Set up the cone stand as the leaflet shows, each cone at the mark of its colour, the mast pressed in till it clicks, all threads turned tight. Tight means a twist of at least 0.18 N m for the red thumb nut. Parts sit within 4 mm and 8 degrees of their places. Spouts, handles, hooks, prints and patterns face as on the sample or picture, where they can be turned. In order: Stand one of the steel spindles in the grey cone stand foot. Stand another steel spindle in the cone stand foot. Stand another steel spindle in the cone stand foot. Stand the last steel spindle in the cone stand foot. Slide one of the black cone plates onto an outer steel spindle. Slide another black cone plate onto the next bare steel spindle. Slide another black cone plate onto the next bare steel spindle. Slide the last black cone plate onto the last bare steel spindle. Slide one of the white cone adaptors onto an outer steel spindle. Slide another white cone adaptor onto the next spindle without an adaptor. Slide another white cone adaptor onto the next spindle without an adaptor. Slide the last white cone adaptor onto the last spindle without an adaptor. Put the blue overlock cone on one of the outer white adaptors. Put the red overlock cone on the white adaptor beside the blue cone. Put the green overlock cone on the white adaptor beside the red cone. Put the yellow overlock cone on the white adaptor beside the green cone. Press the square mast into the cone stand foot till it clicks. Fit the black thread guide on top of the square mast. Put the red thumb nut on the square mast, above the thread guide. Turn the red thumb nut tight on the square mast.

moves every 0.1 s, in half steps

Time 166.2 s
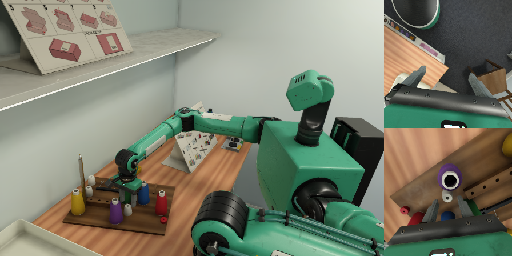C526 R449703480500600500410500545049e504634553 L517626324500600500507500400110e607579300

R501544502
R501540502
R503528501
R503518501
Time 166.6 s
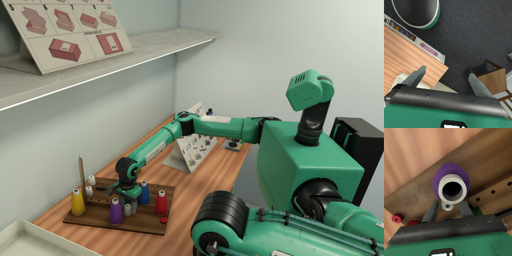C526 R449712480500600500410500545049e504638552 L517626324500600500507500400110e607579300

R503508501500500500500
hold
R501498502
R501498502500500500460
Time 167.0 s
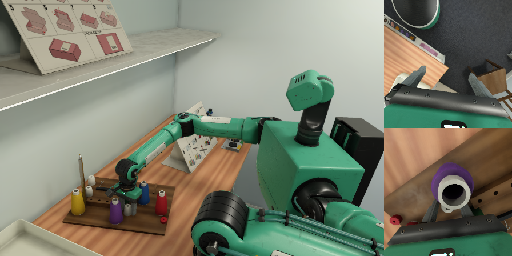C526 R449714480500600500410500545049e504639552 L517626324500600500507500400110e607579300

R501498502500500500460
R501498502500500500460
R503498501500500500490
R503498501500500500490
R503498501500500500490
R501498502
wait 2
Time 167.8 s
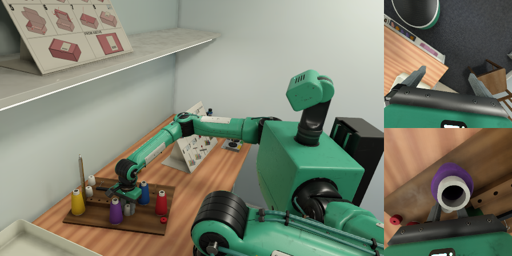C526 R449714479501600501410500545033e504639552 L517626324500600500507500400110e607579300

hold
hold
R503482501
R503464503
R505436507
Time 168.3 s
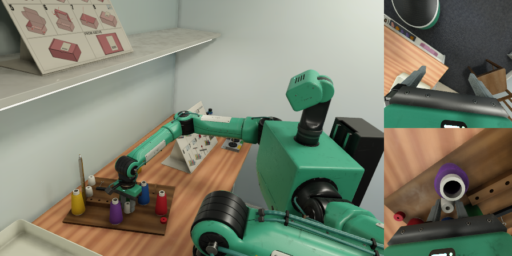C526 R449709480501600501410500545033e504637552 L517626324500600500507500400110e607579300

R509414511
R517398521
R528398532
R540408546500502500500e525452552 Le494494502
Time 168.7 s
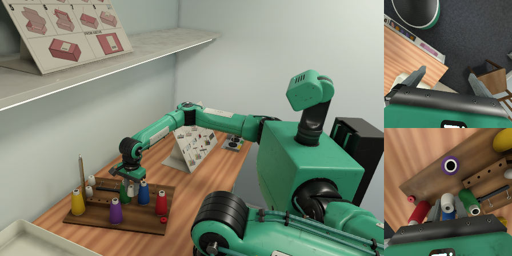C526 R453688484500600501410500545033e506628559 L517626324500600500507500400110e607579300

R552418559500504500500e534458564
R563434570499508498500e545468574 Le496492502
R568452576499510498500
R574468580499512498500
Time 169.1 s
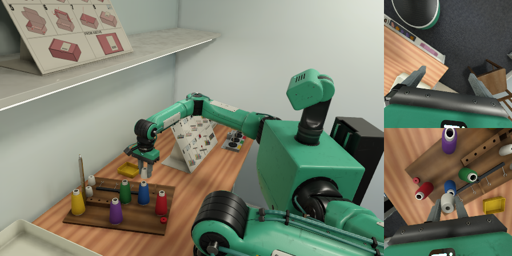C526 R466676499500600500413500550033e516621574 L518626324500600500507500400110e608578300

R575478584499512498500
R578488587499512498500
R578494587502514499500
R578496587502514499500
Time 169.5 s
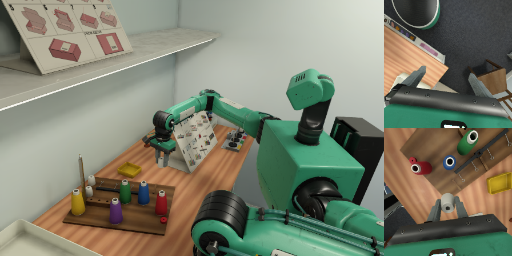C526 R482673517500600500418500558033e533621592 L518626324500600500507500400110e607578300

R576496586499512498500
R576498586499512498500
R578498587499512498500
R578498585502512499500
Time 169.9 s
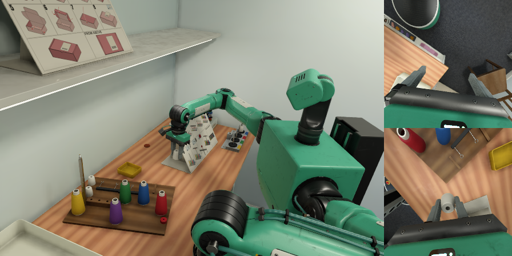C526 R498673535500600500424501565033e555622605 L517626324500600500507500400110e607578300

R577498583502512499500
R575498584500512500500
R575496584499512498500
R578496585500512500500
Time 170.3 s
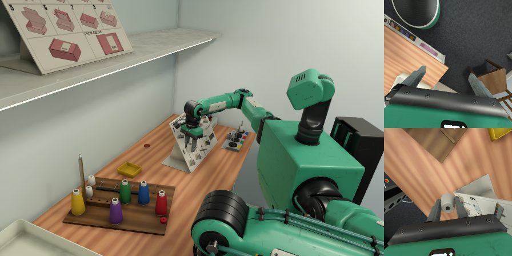C526 R514673553500600500430501571033e581623613 L518626324500600500507500400110e607578300

R577496583502512499500e629510508
R575496584502512499500e627516500 Le496502502
R575496584502512499500e625520490
R575496584500512500500
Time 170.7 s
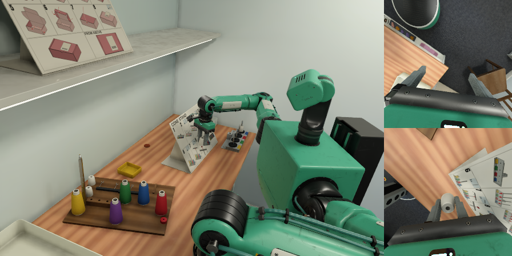C526 R530672570500600500436500577033e609626613 L517626324500600500507500400110e607578300

R577498583499512498500
R576496586501512497500
R574496587502512499500e606512464
R574496587502512499500e598512460
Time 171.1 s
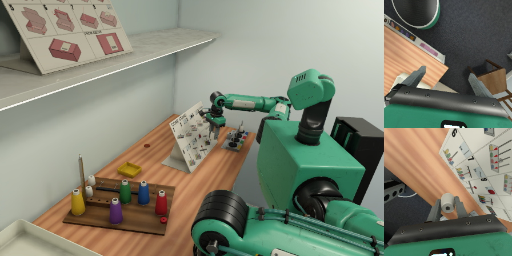C526 R544672586501600500442501582033e634628606 L518626324500600500507500400110e607578300

R572498587500512500500e587510458
R570496588500512500500e572506460
R568496589502512499500e560508463
R567496591502512499500
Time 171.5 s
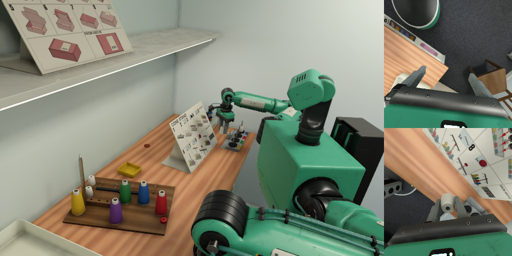C526 R560671607501600499451501587033e650630598 L517626324500600500507500400110e607578300

R566496594502514499500
R566498594502512499500e535500475
R562496596502512499500e527504481
R561496596500512500500e518502486
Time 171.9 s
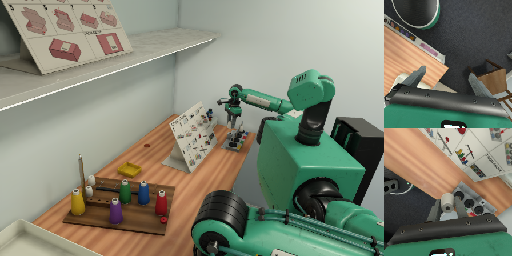C526 R574671627500600499459501591033e658630592 L518626324500600500507500400110e607578300

R557496598500512500500e507492495
R554498601502512499500e497490503
R549496601502512499500e490494508
R548498602502512499500e484492513
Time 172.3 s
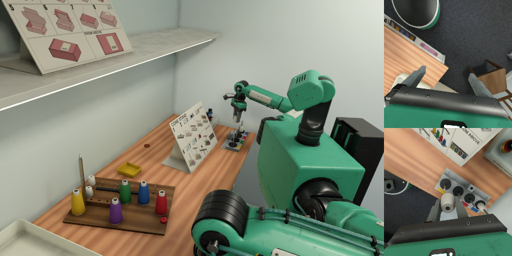C526 R585670648500600499467501594033e658629592 L518626324500600500507500400110e607578300

R546502602502512499500e477490518
R543508601502512499500e469498524
R542514598502512499500
R536526585502508499500
